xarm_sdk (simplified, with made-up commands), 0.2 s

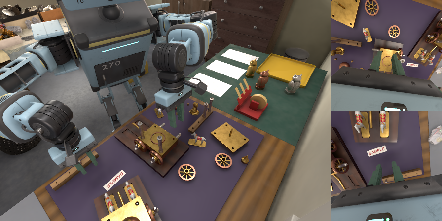R 552 -293 884, 11 7 -99, 23 -97 -4, 29. L 607 7 971, 18 0 -98, 28 -96 5, 29. Base. Camera 929 -213 1399, -62 35 -70, 52 86 -3
right.set_servo_cartesian([552.3, -292.6, 883.9, -177.7, -7.2, 12.8])
right.set_gripper_position(220)
left.set_servo_cartesian([607.1, 6.9, 971.0, 177.1, -9.7, 16.7])
left.set_gripper_position(221)
base.move(0.0, 0.0, 0.0)

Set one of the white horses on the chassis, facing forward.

right.set_servo_cartesian([552.3, -292.8, 883.8, -177.7, -7.2, 12.8])
left.set_servo_cartesian([610.6, 53.9, 941.3, 177.1, -6.0, 25.7])
base.move(0.0, -0.2, 0.0)
